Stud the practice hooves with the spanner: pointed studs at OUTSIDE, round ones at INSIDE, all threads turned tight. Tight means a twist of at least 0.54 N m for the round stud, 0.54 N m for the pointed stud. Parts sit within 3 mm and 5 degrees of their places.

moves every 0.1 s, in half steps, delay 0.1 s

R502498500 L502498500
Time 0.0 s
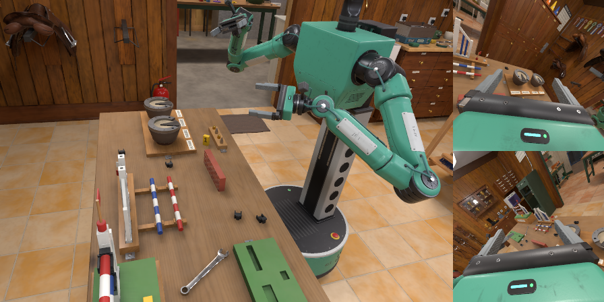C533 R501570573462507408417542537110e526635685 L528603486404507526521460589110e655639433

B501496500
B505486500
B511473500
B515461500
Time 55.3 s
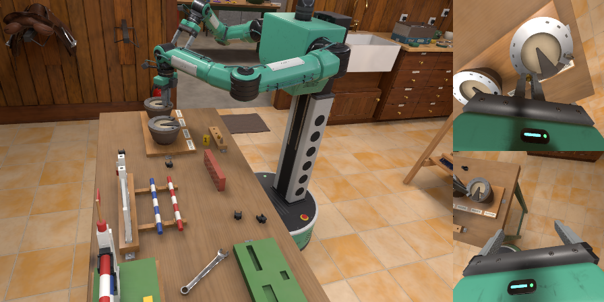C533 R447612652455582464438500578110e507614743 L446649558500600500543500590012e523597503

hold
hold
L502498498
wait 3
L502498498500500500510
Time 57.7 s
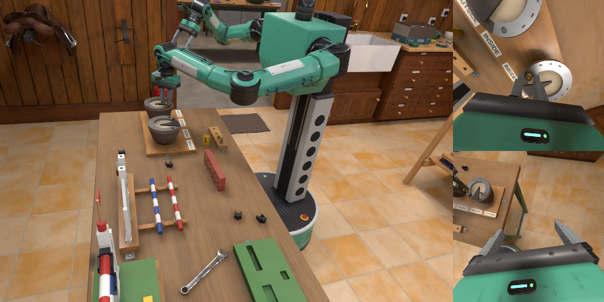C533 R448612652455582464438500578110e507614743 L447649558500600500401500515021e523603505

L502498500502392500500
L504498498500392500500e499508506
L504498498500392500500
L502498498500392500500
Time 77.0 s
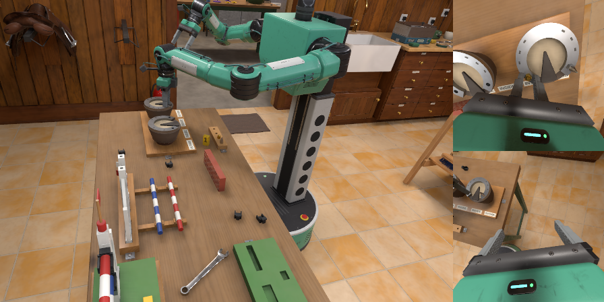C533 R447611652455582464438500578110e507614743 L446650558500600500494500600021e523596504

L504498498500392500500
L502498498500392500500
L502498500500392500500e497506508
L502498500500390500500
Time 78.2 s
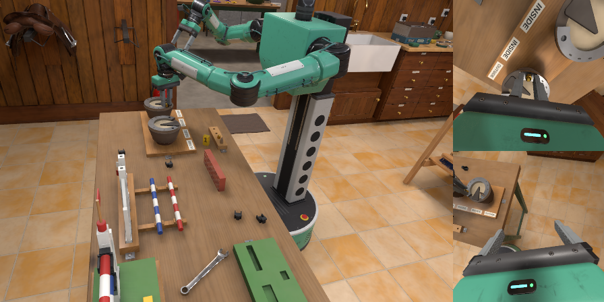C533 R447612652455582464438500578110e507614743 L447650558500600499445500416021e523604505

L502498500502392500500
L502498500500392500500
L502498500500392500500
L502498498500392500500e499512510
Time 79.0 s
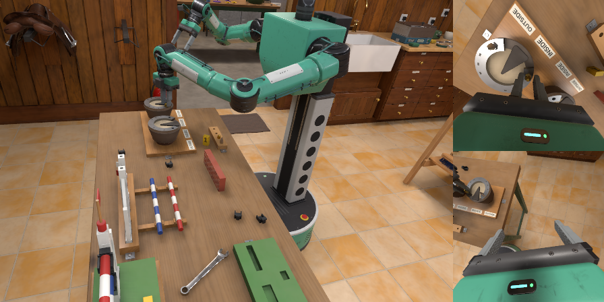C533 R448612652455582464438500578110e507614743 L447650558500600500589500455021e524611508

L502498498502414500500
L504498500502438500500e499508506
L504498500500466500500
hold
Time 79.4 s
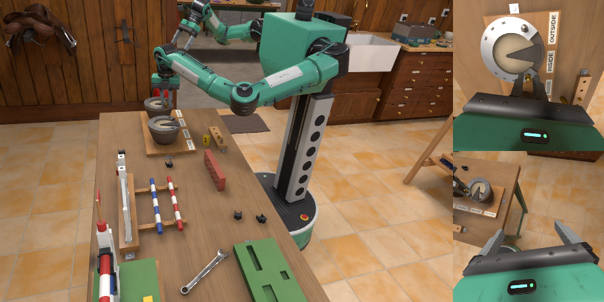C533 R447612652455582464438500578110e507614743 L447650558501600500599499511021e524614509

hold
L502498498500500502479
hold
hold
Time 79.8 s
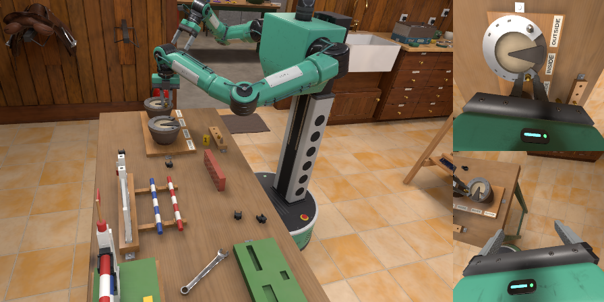C533 R447612652455582464438500578110e507614743 L446650558500600500599500513013e524614509

hold
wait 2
L504498498500548498500
L504498498500594498500
L504498500498608500500
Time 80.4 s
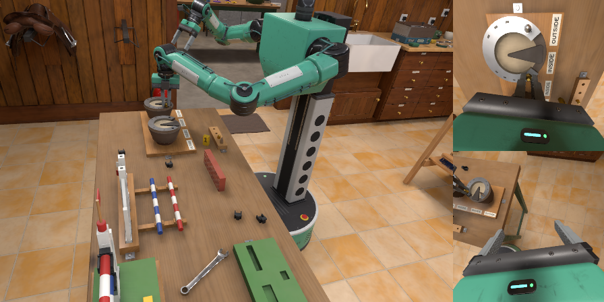C533 R447612652455582464438500578110e507614743 L446650558500600500599500489012e524612509

L506498501498610500500e497476494
L506496499500610500500
L506496499500610498500
L506496499498610498500
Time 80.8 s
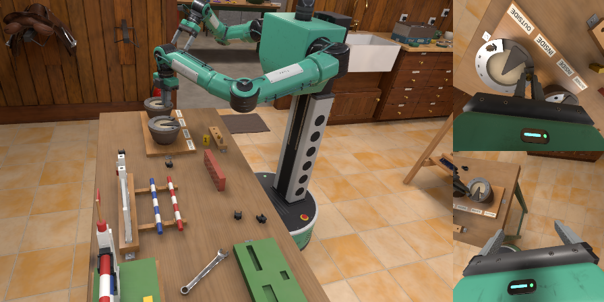C533 R447612652455582464438500578110e507614743 L446650558500600500559500419012e524608507

L506496499498610500500e494476497
L506496499500610500500
L506496499500612498500
L506496499498612498500
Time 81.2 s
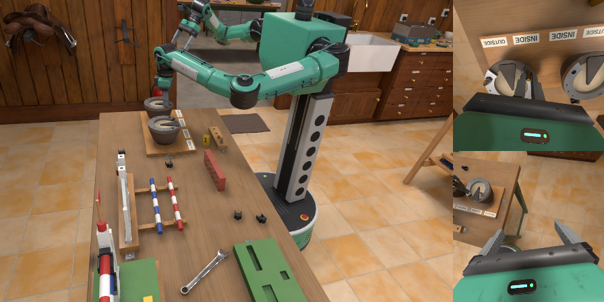C533 R447612652455582464438500578110e507614743 L446650558499600500479500402012e523604505

L506496499498610500500
L506496499498610500500
L506496499498610498500e496480502
L506496499498610498500
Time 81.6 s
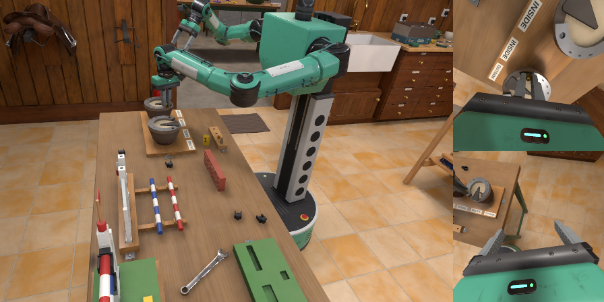C533 R447612652455582464438500578110e507614743 L446650558500600500413500450012e523601505

L506496499500610500500
L504496498500610500500
L504496498498610500500
L504496498498610500500e496486504
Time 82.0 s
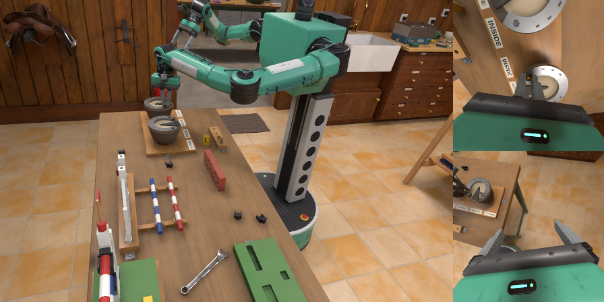C533 R447612652455582464438500578110e507614743 L446650558500600500405500531012e523600504

L504496498500610500500
L504496498500610500500
L504496498500608500500e496488504
L504496498500608500500
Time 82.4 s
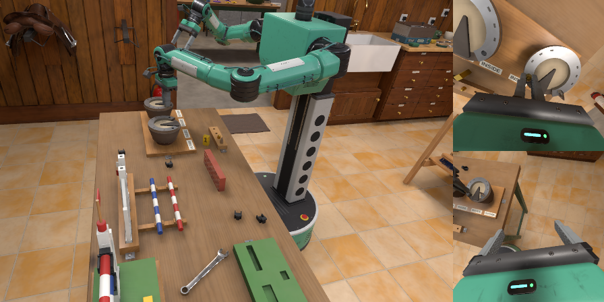C533 R447612652455582464438500578110e507614743 L446650558500600500460500592012e523597504

L504496498498604500500
L504496498498588500500
L504496500500564500510
L504496500500536500509
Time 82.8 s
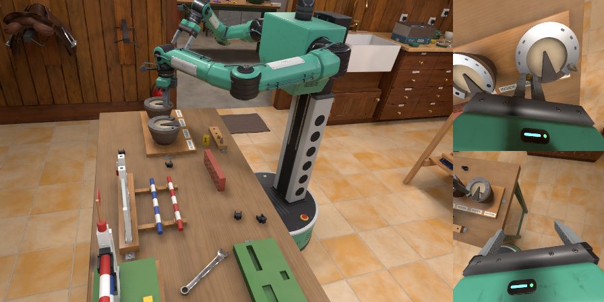C533 R447612652455582464438500578110e507614743 L446650558500600500530500595012e523596504

hold
hold
hold
hold
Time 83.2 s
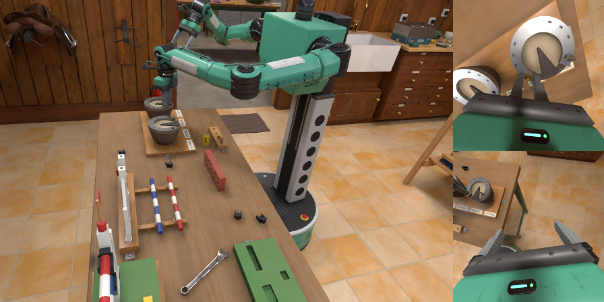C533 R447612652455582464438500578110e507614743 L446650558500600500539500592021e523596504

hold
L502498498500454500500e498496504
L502498498502408500500
L502498500502394500500
L504498498500392500500
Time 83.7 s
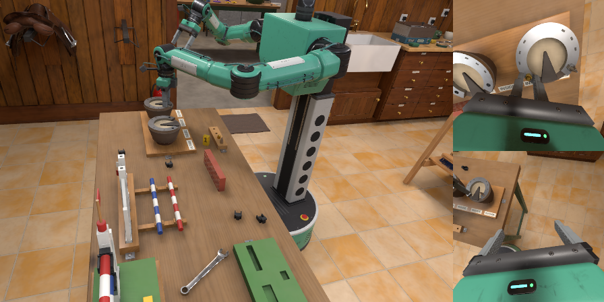C533 R447612652455582464438500578110e507614743 L446650558500600500495500600021e523597504

L504498498500390500500e497504506
L502498498500392500500
L502498498500392500500
L504498500500392500500
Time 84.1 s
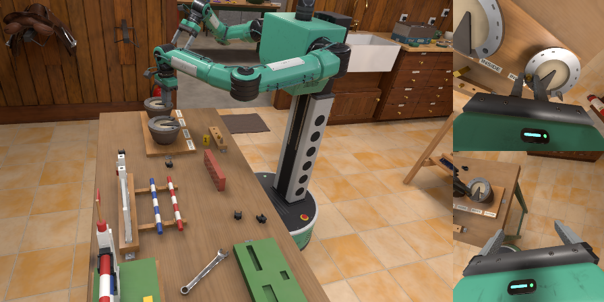C533 R448612652455582464438500578110e507614743 L446650558500600500423500564021e523599504

L504498500500390500500e499510506
L502498498500390500500
L502498498500392500500
L504498500500392500500e499510506
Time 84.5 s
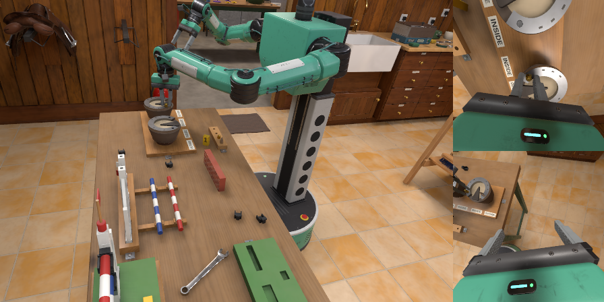C533 R447612652455582464438500578110e507614743 L446650558501600500401501485021e523601505

L504498500500392500500
L502498498500396500500
L502498498500414500500
L504498500500438502500e497506506
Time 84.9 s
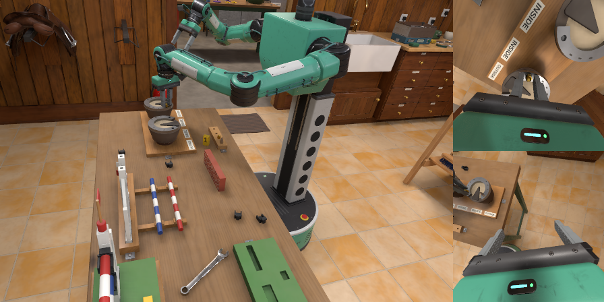C533 R447612652455582464438500578110e507614743 L446650558501600500442500419021e523604505

L504498500500466502500
hold
hold
L502498500500500500479
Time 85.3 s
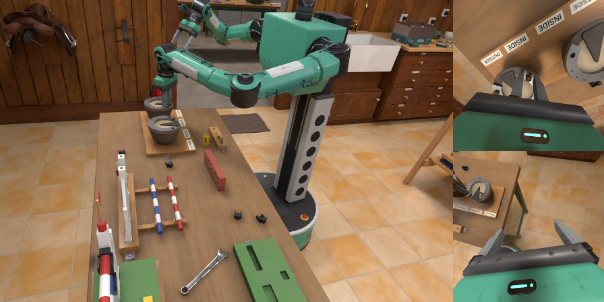C533 R448612652455582464438500578110e507614743 L447650558500600500461500408021e523604505

hold
hold
hold
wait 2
L504498498500548500500
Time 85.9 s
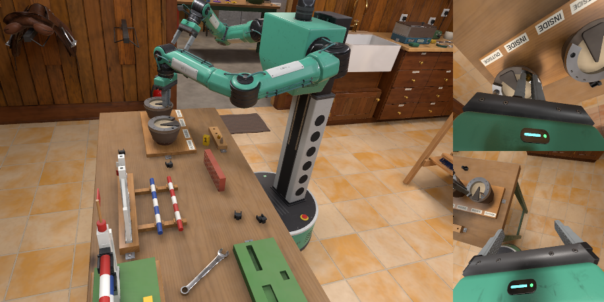C533 R447612652455582464438500578110e507614743 L446650558500600500461500408012e523604505

L504498498500594500500
L504498500500606500500e496484500
L504498500500608500500
L504498500500610500500
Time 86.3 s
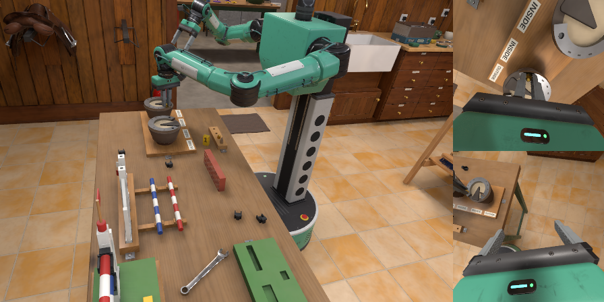C533 R447612652455582464438500578110e507614743 L446650558500600500413500451012e523601504

L504498500498610500500
L504498500498608500500e496486504
L504498500500604498500
L506498501500588498500
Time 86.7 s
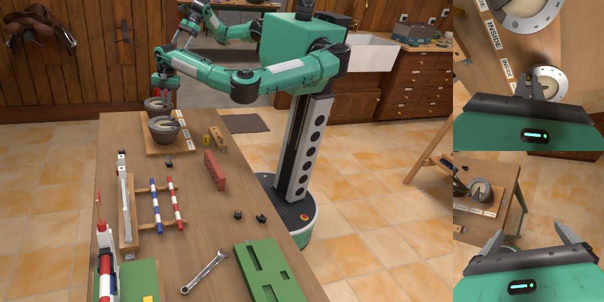C533 R447612652455582464438500578110e507614743 L446650558500600500405500532012e523599504

L506498501500568500500
L506498501500550500500
L506498501500538500500
L506498501500522500500
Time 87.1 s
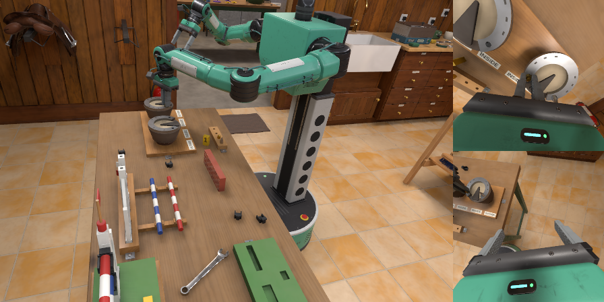C533 R447612652455582464438500578110e507614743 L446650558500600500431500572012e523598504

hold
hold
L504498500500500500500
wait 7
L502498500500500500514
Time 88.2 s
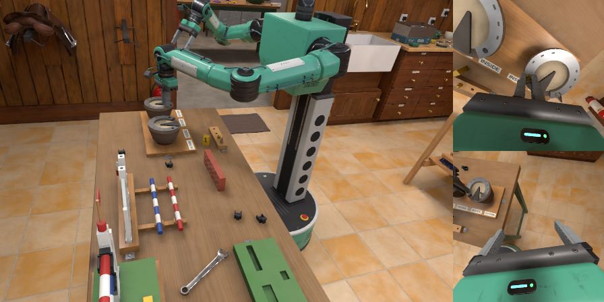C533 R447612652455582464438500578110e507614743 L446650558499600500436500577012e523598504

hold
L504498498
hold
hold
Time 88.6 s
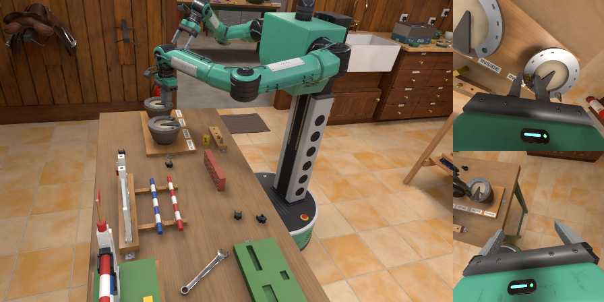C533 R447612652455582464438500578110e507614743 L446650558500600499436500577026e523598504

L506484497500498500500
L513464495500496498500
L538452486502490500500
L569448473502480500500
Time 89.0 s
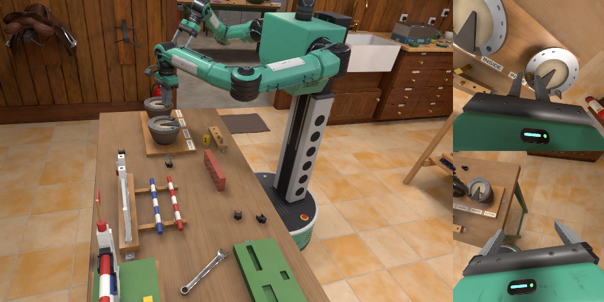C533 R447612652455582464438500578110e507614743 L448645557500600500434500575026e525596500

L593460460500474500500
L606482455500472500500
L609502458500470500500e563512424
L607512458500468498500e568514427
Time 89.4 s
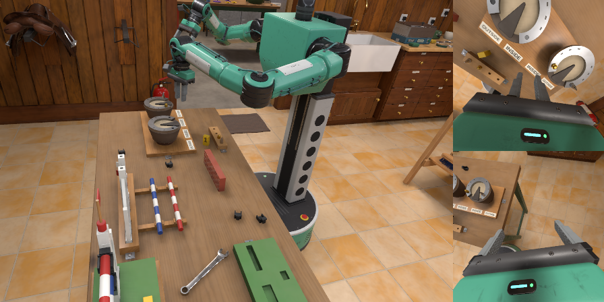C533 R448611652455582464438500578110e507614743 L468639549499600500421499561026e537597483

L605524457500466498500
L603534459500468498500
L599544461500470498500
L595556462500470498500
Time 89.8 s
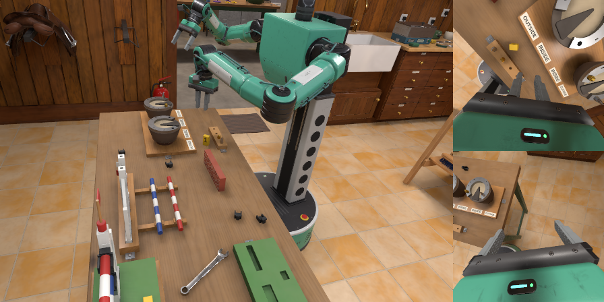C533 R448611652455582464438500578110e507614743 L491645540500600500408500540026e554603469

L576560470500476500500
L553556480500484500500
L529542489500490498500
L513526495
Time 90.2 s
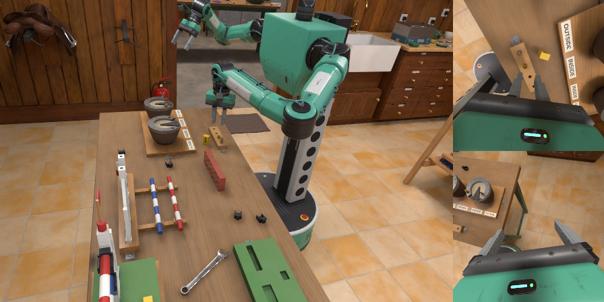C533 R448611652455582464438500578110e507614743 L505658534500600500403500525026e566609463

L504514498
L502506498
hold
hold
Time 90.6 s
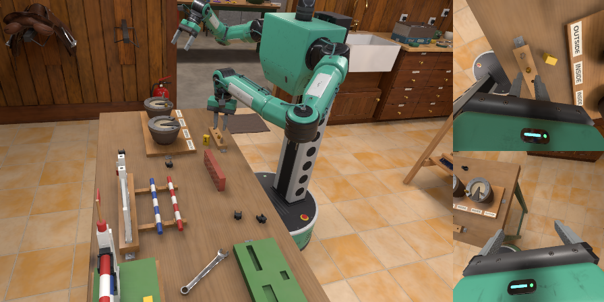C533 R447612652455582464438500578110e507614743 L506661534500600500403501524026e566610463

hold
L504512498
L504528498
L504538498
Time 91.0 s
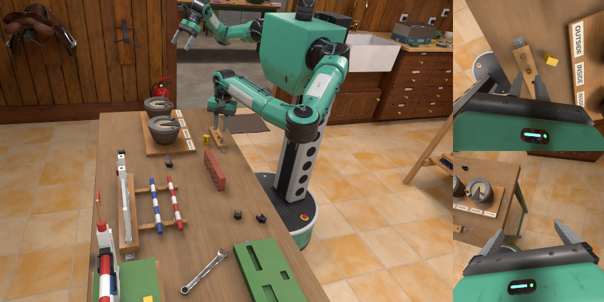C533 R447612652455582464438500578110e507614743 L506664533501600500403501524026e567612463

L502538498
L502528500
L502518500
hold
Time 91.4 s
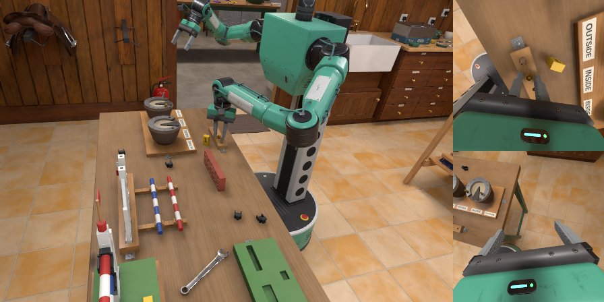C533 R447612652455582464438500578110e507614743 L506671533501600500403501524026e568615464

hold
L502498498500500502474
hold
hold
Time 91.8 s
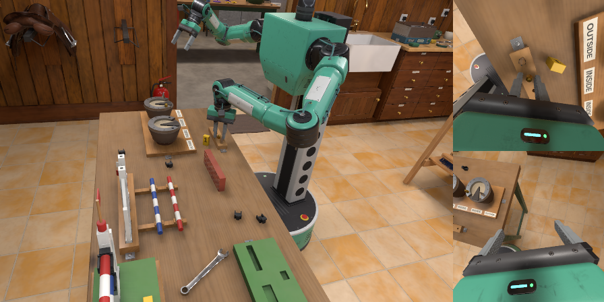C533 R448612652455582464438500578110e507614743 L506671533500600500403500524013e568615464

hold
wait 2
L502480500
L500458500e492476495
L492436501e482464498
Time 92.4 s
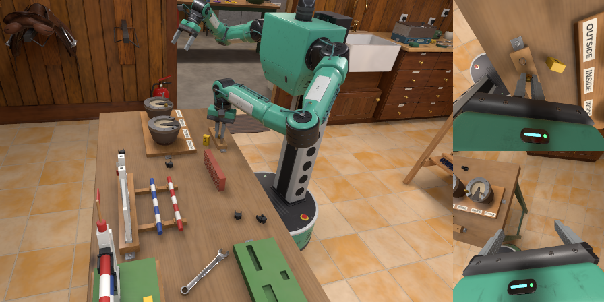C533 R447612652455582464438500578110e507614743 L506668533500600500403500524012e567613464

L478424500
L454424499
L430428500
L415438501
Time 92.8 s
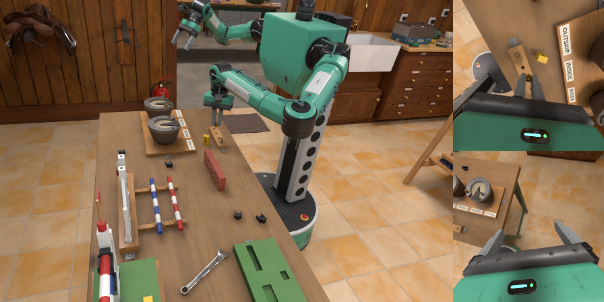C533 R448611652455582464438500578110e507614743 L498652533500600500403500524012e559605466

L407450500500500500500
L403460499
L401468499
L398482499
